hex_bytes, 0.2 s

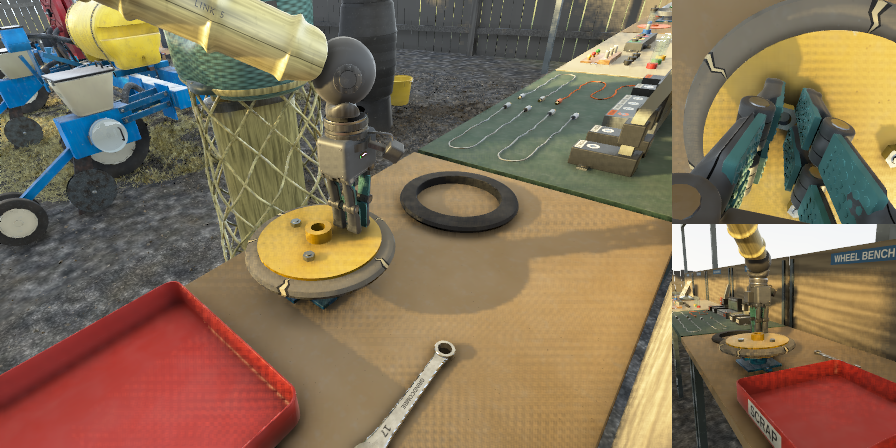R 2 350 544, 0 100 0, -61 0 -79, 12. Base. Camera 462, -4 55 83, 100 7 0

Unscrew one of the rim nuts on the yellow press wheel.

8008008008007F55E6FF3800800800
